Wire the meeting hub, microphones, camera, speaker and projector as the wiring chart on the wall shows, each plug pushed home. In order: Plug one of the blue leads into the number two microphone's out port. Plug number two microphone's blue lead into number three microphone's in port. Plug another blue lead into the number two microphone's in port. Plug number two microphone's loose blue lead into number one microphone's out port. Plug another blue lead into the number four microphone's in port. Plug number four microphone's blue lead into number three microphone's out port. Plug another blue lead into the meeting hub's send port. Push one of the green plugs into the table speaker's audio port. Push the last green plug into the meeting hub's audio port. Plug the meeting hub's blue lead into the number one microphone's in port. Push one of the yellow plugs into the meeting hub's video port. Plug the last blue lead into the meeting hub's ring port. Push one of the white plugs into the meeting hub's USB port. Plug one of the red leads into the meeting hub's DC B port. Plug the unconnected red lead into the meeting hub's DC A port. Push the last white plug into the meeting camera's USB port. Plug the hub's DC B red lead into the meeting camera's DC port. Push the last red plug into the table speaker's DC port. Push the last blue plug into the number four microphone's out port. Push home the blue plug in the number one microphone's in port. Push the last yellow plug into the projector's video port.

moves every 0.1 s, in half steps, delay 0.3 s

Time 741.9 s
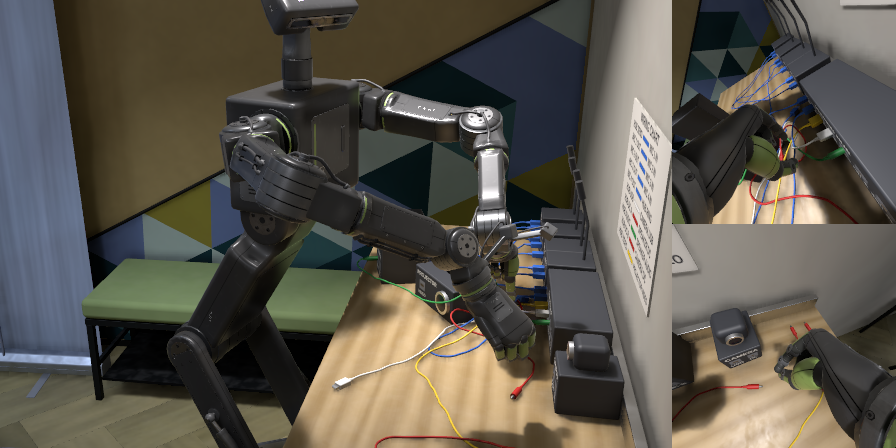C520 R577668542525589538554520418000t510546623i521548623m507544568r490541561l478540555e482590529 L592677621518598506480509402018t515478625i515433625m507457575r490460566l479461559e577601661

R487484436489516501500 L500508503t500497500i500502500r501500500
R493488459492510501500 L500508503t501491497i501508497r500500499e497516497
R497492482e506494502 L500510503t502481493i503517493m500500497r500500497l500499498e497520497
L499510504t500497499i500503499m499500500r499500500l500499500
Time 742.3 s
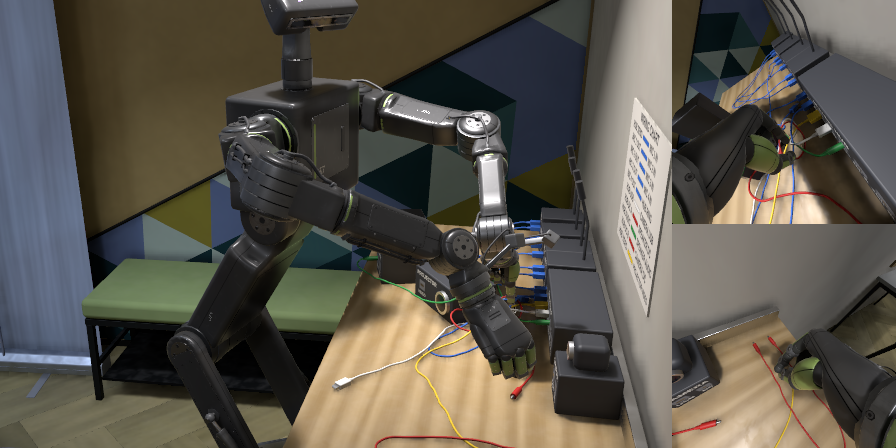C520 R574664520529593524538511408000t510546623i521548623m507544568r490541561l478540555e478589527 L592680620516598507480510403003t515467624i516442625m507457575r490460566l479461559e576603659

L499508504t500498500i500502500m500500497r500500497l501500498
L497508503t499505502i499495502m500500502r500500502l500500501e497518500
L499510502t499505502i499493502l500500501
L499510502l500500502
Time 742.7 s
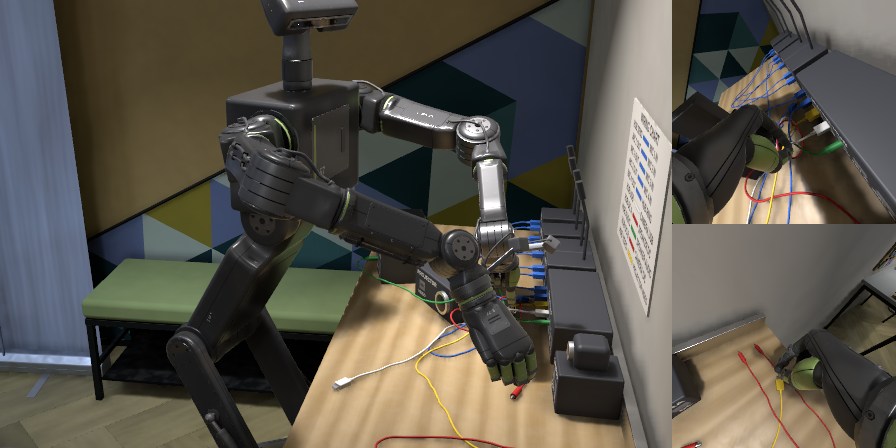C520 R573663514530594519534508406000t510546623i521548623m507544568r490541561l478540555e477588527 L592682620516598508480511403000t516460622i517449623m506457572r490460564l478461558e576606659

L499508502t500502501
L497508503e496516499
L499510504e496522502
L500510503e494520500
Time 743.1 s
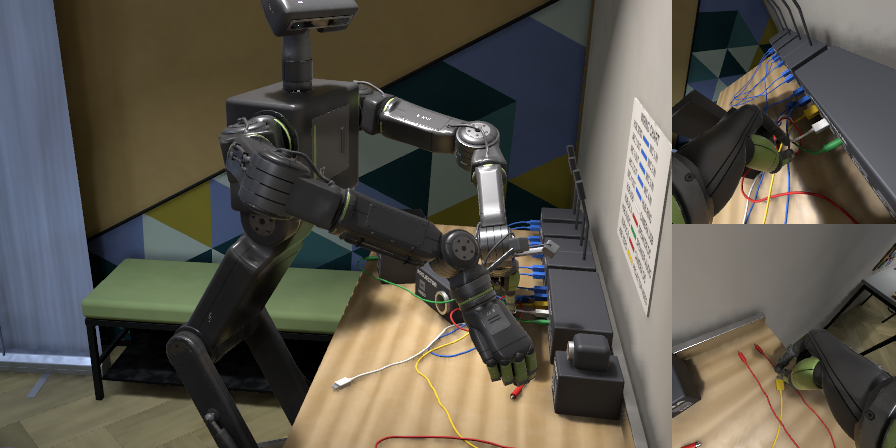C520 R573663514530594519534508406000t510546623i521548623m507544568r490541561l478540555e477588527 L592685620516598508480511403000t515465624i516442625m506457574r490460566l478461559e576609660

L500506503
L497504503
hold
hold
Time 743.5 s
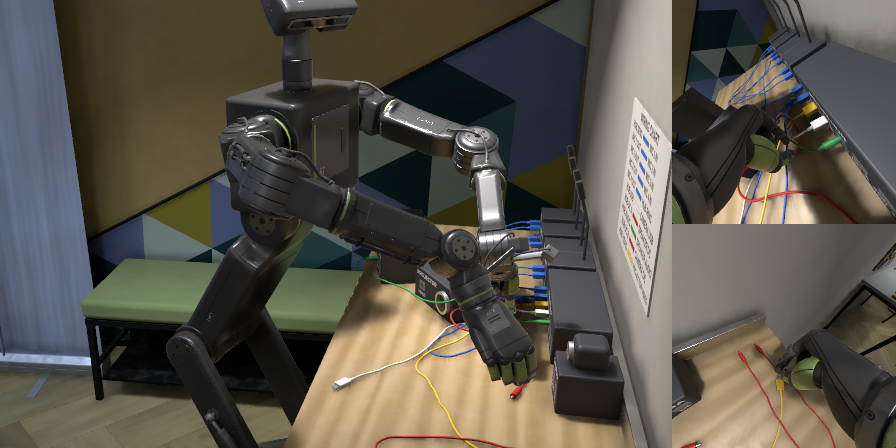C520 R573663514530594519534508406000t510546623i521548623m507544568r490541561l478540555e477588528 L592687620516598508480511403001t515465625i516441625m506457574r490460566l479461560e575612660

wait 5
R499496504
hold
hold
hold
L499510504
